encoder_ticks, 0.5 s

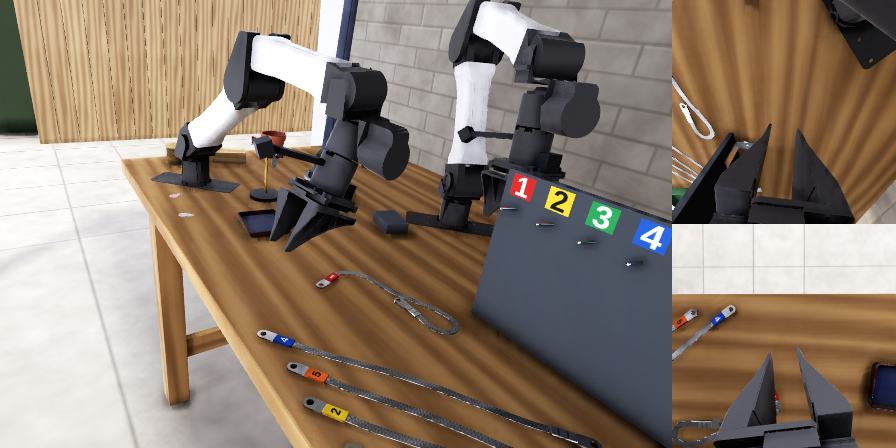R joints 55 54 43 87 114 -90, 417 26 78, 30 -28 -91, -56 -83 7, 32. L joints -20 -18 122 71 89 15, 226 346 108, 9 2 -100, -56 82 -3, 32. Camera 966 189 367, -90 -14 -41, -20 98 9
2679,2665,2533,3038,3343,1019,32,1824,1843,3434,2851,3066,2216,32

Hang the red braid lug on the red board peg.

2756,2689,2571,2973,3370,948,32,1812,1840,3434,2851,3064,2215,32
